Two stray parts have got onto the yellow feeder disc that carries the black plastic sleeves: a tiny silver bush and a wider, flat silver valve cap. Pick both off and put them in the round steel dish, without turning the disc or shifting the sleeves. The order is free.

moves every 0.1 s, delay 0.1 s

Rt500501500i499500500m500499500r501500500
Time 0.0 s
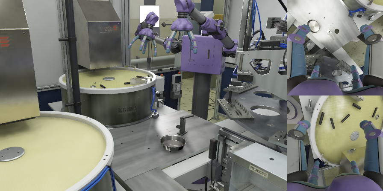C518 R495571759471593478405474516196t500390679i609500679m500609679r391500679 L554551635500600500435500576195t500610679i610500679m500390679r390500679

R501500498499500498500t500512500i488500500m500488500r512500500
R501500493498500495500
R502500488497500492500t500510499i489500499m500489499r511500499
R503499484496500489500t500506499i490500499m500490499r510500499
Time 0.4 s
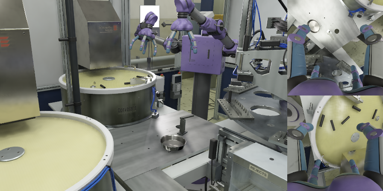C518 R495571757477594475403481517175t500402679i597500679m500597679r403500679 L554551635500600500435500576195t500610679i610500679m500390679r390500679

R504499480494500485500t500505500i489500500m500489500r511500500
R504499476493500483500t500506500i488500500m500488500r512500500
R504499474493501482500t500507500i487500500m500487500r513500500
R505498474493502482500t500508500i488500500m500488500r512500500
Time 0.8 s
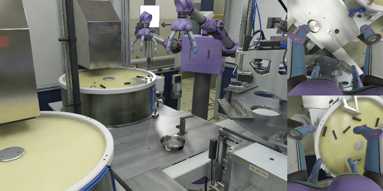C518 R498571748499595468402505518153t500410679i583500679m500583679r417500679 L554552635500600500435500576195t500610679i610500679m500390679r390500679

R505498473492502481500t500508500i488500500m500488500r512500500
R504499472492502481500t500509500i488500500m500488500r512500500
R504498473493503481500t500509500i488500500m500488500r512500500
R505498474493504482500t500510500i488500500m500488500r512500500
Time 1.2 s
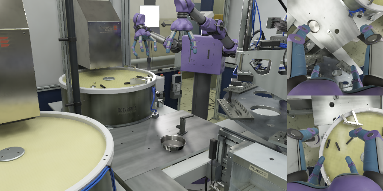C518 R501571736523588459408533520128t500421679i569500679m500569679r431500679 L554551635500600500435500576195t500610679i610500679m500390679r390500679

R504499474493504482500t500510500i488500500m500488500r512500500
R505500474493504481500t500512500i488500500m500488500r512500500
R506500475493505481500t500512500i488500500m500488500r512500500
R505500477493505482500t500512500i488500500m500488500r512500500
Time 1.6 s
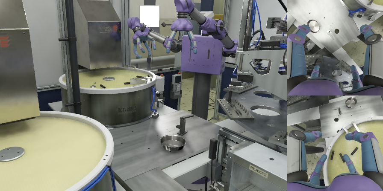C518 R504570726542575449422558522100t500435679i555500679m500555679r445500679 L554551635500600500435500576195t500610679i610500679m500390679r390500679

R505500478494505482500t500512500i488500500m500488500r512500500
R506500479494505481500t500512500i488500500m500488500r512500500
R505500480495505481500t500512500i495500500m500495500r505500500
R504500481495505481500t500512500i495500500m500495500r505500500
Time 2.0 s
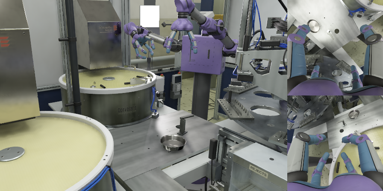C518 R506569717556557441442579521072t500450679i542500679m500542679r458500679 L554551635500600500435500576195t500610679i610500679m500390679r390500679

R504500481495506482500t500512500i497500500m500497500r503500500
R503499482495506482500t500502499i493500498m500493498r507500498
R501500483495506482500t500508496i482500493m500482493r518500493
R501500483495506482500t500504499i495500498m500495498r505500498
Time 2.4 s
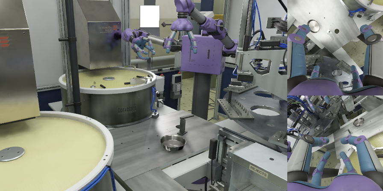C518 R508569709564537432467592520055t500459677i534500677m500534677r466500677 L554551635500600500435500576195t500610679i610500679m500390679r390500679

R501501483495507482500t500511497i489500496m500489496r511500496
R499501483495508483500t500515495i485500493m500485493r515500493
R498502483495508483500t500498501i504500502m500504502r496500502
R497503483494509483500t500492504i514500506m500514506r486500506
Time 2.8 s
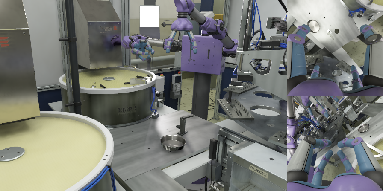C518 R508568702563516424493599515028t500473674i521500672m500521672r479500672 L554551635500600500435500576195t500610679i610500679m500390679r390500679

R496504481494511485500t500489505
R494504480493513486500
R494504480493514489500
R493504481493516492500
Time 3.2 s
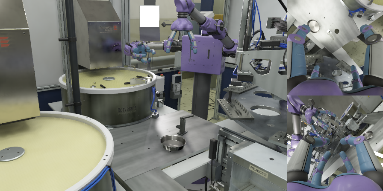C518 R505569694550496414516599505056t500462679i538500679m500538679r462500679 L554551635500600500435500576195t500610679i610500679m500390679r390500679

R492503482493518495500
R491502485493519497500
R491501488494520499500
R491501491495520501500
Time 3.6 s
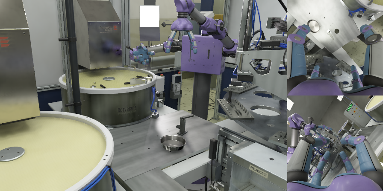C518 R500570687526485405520597490057t500462679i538500679m500538679r462500679 L554551635500600500435500576195t500610679i610500679m500390679r390500679

R491501495497519502500
R491501499498516502500
R491500502498515502500
R489501505499516501500
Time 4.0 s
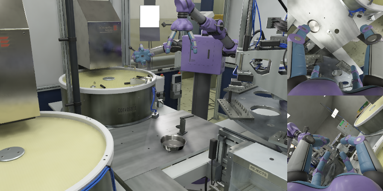C518 R496570686502481402514597482057t500462679i538500679m500538679r462500679 L554551635500600500435500576195t500610679i610500679m500390679r390500679

R486502507500518500500
R483502510501519498500
R480502512501519495500
R479500513502518491500
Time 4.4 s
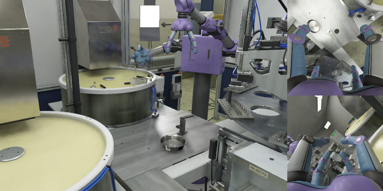C518 R488571690476483404512597479057t500462679i538500679m500538679r462500679 L554551635500600500435500576195t500610679i610500679m500390679r390500679

R478498513502516488500
R479496512502513486500
R481496511502511484500
R483496509502510483500
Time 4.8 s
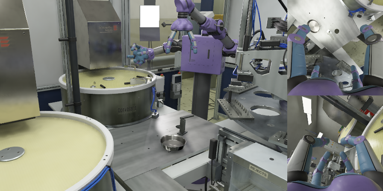C518 R478570695456492411528594478057t500462679i538500679m500538679r462500679 L554551635500600500435500576195t500610679i610500679m500390679r390500679

R484496508502509482500
R486496508502508482500
R488495509503507482500
R490495509503506481500
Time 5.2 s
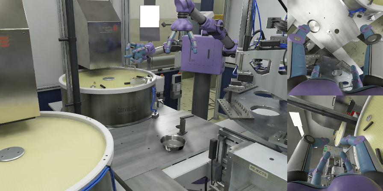C518 R472569698446508416549584477057t500462679i538500679m500538679r462500679 L554551635500600500435500576195t500610679i610500679m500390679r390500679

R490495509503506481500
R491494510503505481500
R491493510504505482500
R491491513504506482500
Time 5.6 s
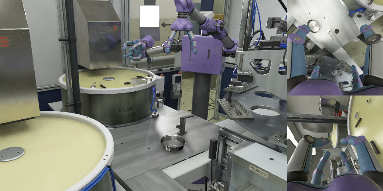C518 R468567703444527421568569475057t500462679i538500679m500538679r462500679 L554551635500600500435500576195t500610679i610500679m500390679r390500679

R490490513503506481500
R490488513503505484500
R491489512503504487500
R494492509502503490500
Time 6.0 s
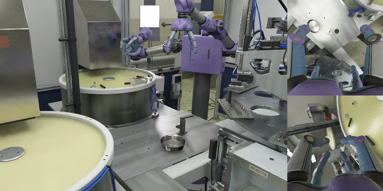C518 R464563708447543427581552473057t500462679i538500679m500538679r462500679 L554551635500600500435500576195t500610679i610500679m500390679r390500679

R496494506501503493500
R497496504
hold
hold
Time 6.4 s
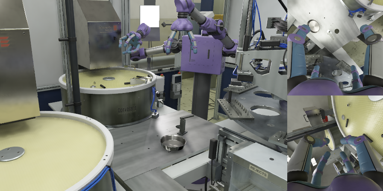C518 R463561710448547428583547471057t500462679i538500679m500538679r462500679 L554551635500600500435500576195t500610679i610500679m500390679r390500679

hold
hold
R497496504500501496500
R494491508501503491500
R490485512501504487500
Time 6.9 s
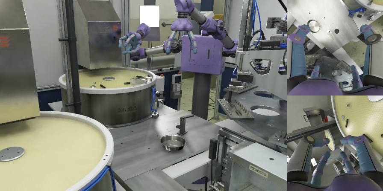C518 R462560711449549429585544470057t500462679i538500679m500538679r462500679 L554551635500600500435500576195t500610679i610500679m500390679r390500679

R488482513500505485500
R487479515499506483500
R488480513498507483500
R487482509497507484500
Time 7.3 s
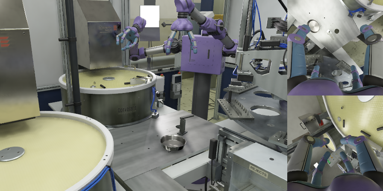C518 R458553717457559432590524463057t500462679i538500679m500538679r462500679 L554551635500600500435500576195t500610679i610500679m500390679r390500679

R486483506497508484500
R483486503496509485500
R480490498497511486500
R475497493498513487500
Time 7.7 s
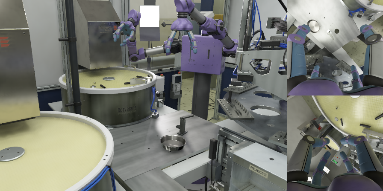C518 R451547719463565434588501452057t500462679i538500679m500538679r462500679 L554551635500600500435500576195t500610679i610500679m500390679r390500679

R472503486499514488500
R470511482500515490500
R469517481502516492500
R470522480503517492500
